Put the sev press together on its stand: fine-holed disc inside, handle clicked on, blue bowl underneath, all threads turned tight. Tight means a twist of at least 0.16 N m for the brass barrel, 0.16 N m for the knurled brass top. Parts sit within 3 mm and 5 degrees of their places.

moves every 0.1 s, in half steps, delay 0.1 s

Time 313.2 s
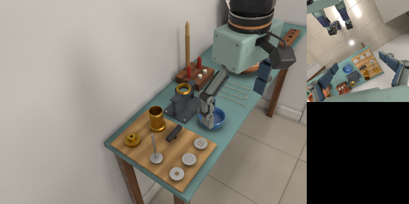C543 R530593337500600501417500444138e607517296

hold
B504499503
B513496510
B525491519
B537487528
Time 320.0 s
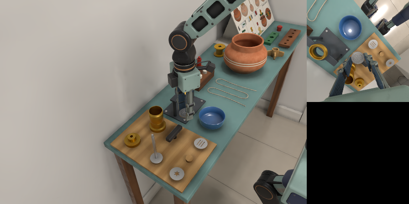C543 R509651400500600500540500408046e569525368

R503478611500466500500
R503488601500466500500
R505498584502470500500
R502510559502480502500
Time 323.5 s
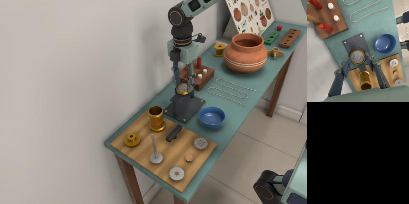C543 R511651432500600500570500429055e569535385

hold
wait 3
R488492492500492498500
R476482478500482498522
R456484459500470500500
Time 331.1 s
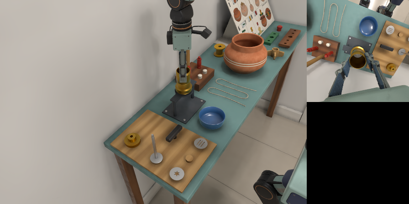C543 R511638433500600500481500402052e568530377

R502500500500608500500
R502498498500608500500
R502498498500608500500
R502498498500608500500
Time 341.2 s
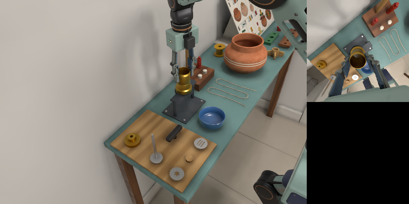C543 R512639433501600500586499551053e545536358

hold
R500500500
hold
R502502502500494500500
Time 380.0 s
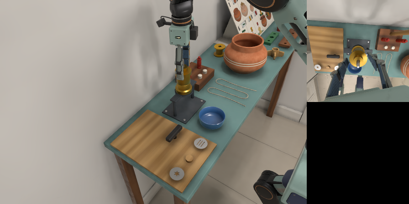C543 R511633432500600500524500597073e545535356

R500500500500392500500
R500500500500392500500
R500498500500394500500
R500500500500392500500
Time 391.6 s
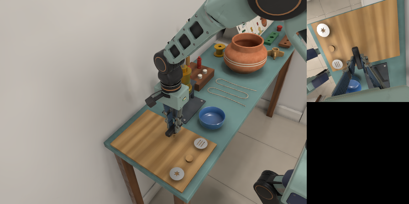C543 R499662392500600501422500562021e545534345

R517398542
R523398551
R524402555
R525402561
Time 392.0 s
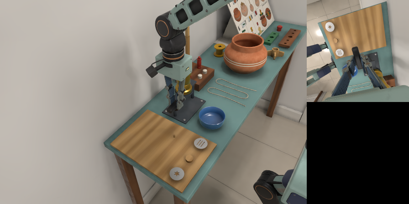C543 R502640400500600500422500563021e555526345

R526408565e519492513
R525412573
R522422577
R516440582
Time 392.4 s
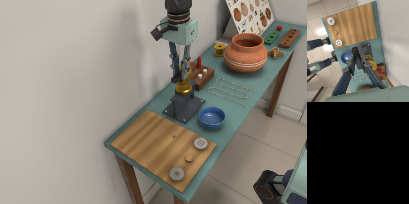C543 R508619414500600500422500563021e561524349

R512462579
R506490560
R503506540
R499508516
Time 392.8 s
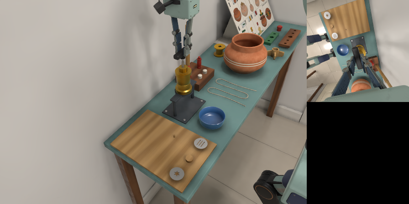C543 R511610431501600500422501563021e557528357

R499504504
R500500500
hold
hold
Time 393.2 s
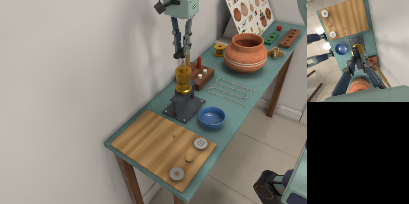C543 R511611433501600500422500563021e556529358

R498502500
hold
R500502500500498500500
hold
R500504500
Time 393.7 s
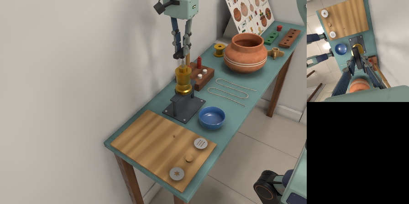C543 R511612433501600500422500562021e556529358

R498508500
R500512500
R500510500
R500506500
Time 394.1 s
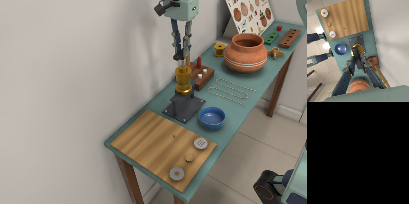C543 R511613433501600500422500562021e556529358

hold
hold
hold
R500510498
R500518498
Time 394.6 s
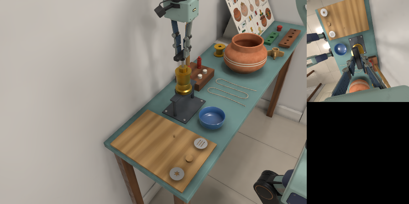C543 R511614433501600500422500562021e555529359

R498522498
R498520498
R498520498
R498516500
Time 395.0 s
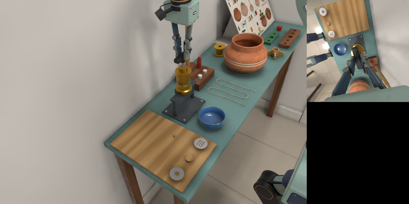C543 R511616433500600501422500562021e555529359

R498498500
R498476498
R498446498
R498426498
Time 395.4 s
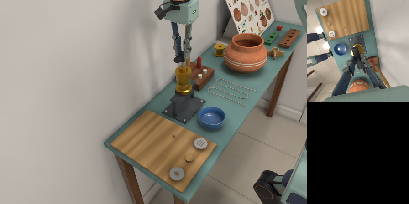C543 R511615433501600500422501562021e555529359

R500432502
R502448502
R502460500
R500468500
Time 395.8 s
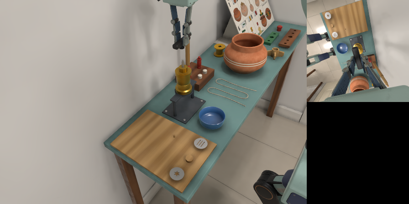C543 R511601433500600500422500562021e558528358

R500484500
hold
hold
R500496500
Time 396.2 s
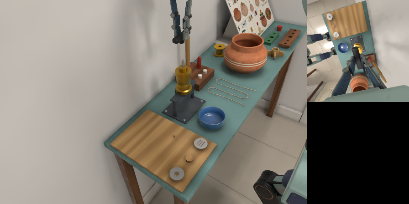C543 R511597433500600500422500562021e558527359

R500494500
hold
hold
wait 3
R500518500
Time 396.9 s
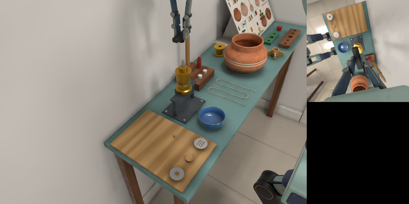C543 R511596433500600500422500562021e558527359

R500538500
R498554502
R500558500
R500550500
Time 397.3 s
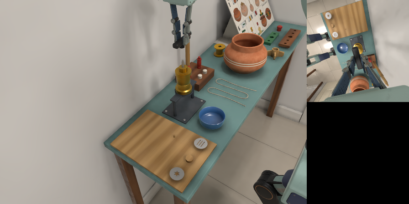C543 R511603433501600500422500562021e558528359

R500534500
R500518500
hold
hold
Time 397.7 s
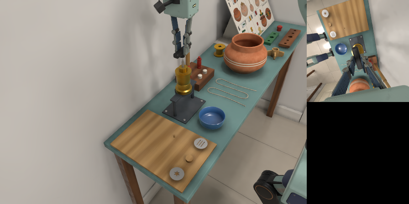C543 R511611433501600500422500562021e556528359

hold
R500502498500502500500
R498504498
hold
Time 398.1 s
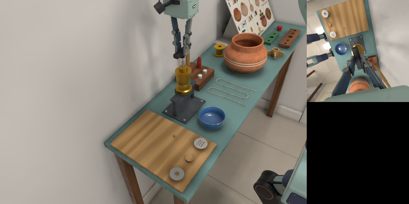C543 R511611433501600500422500563021e556528359

hold
R500504500
R502508500
R500510500e493504495
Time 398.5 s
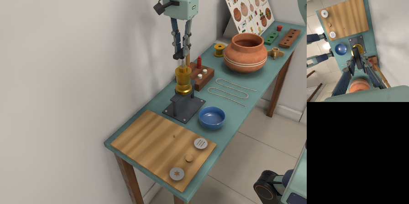C543 R511612433501600500422500563021e556529359

R500510500
hold
hold
hold
hold
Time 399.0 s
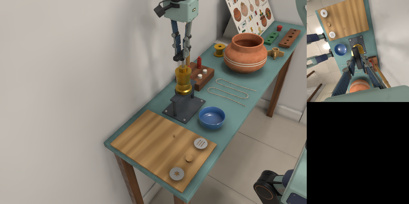C543 R511614432500600500422500563021e555529358

R500512500
R500522500
R500532500
R500542500
hold
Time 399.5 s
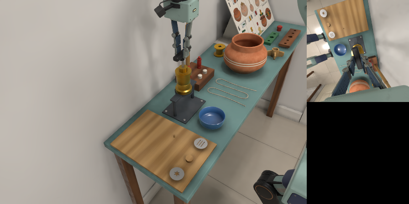C543 R511614432500600501422499563021e555529358

R500540500
R500520500
R500496500
R500464500
